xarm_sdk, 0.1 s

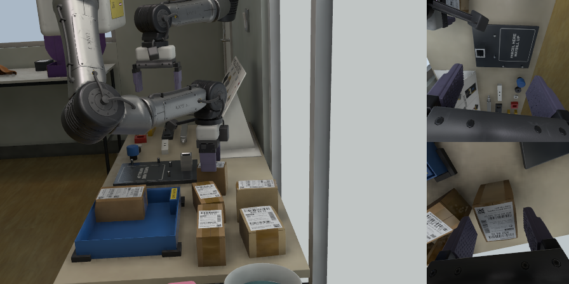R 326 -238 84, 0 0 -100, 16 99 0, 70. L 198 -139 268, 0 -3 -100, -99 15 0, 94. Base. Camera 319 -1421 496, 1 96 -29, 100 -3 -5
right.set_servo_cartesian([326.0, -238.0, 84.2, -179.8, -0.1, 170.6])
right.set_gripper_position(636)
left.set_servo_cartesian([198.3, -139.2, 268.4, -179.8, -1.9, -98.6])
left.set_gripper_position(850)
base.move(0.0, 0.0, 0.0)

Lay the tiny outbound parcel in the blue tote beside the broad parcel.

right.set_servo_cartesian([326.8, -238.9, 69.4, -180.2, 0.1, 170.5])
right.set_gripper_position(455)
left.set_servo_cartesian([198.3, -139.3, 268.5, -179.8, -1.9, -98.6])
